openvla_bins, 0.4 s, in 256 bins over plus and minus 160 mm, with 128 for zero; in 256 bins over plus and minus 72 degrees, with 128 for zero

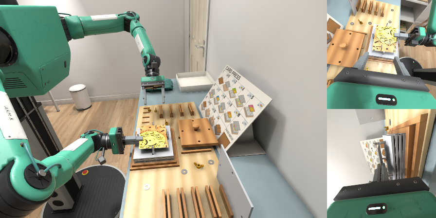R -98 130 722, 100 -4 6, 0 86 51, 1. L -43 -36 813, 8 97 -23, -100 8 0, 75. Base. Camera 1360, -7 -86 -51

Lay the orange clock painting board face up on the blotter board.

129 134 132 127 125 134 0 128 128 128 128 128 128 175 128 128 128
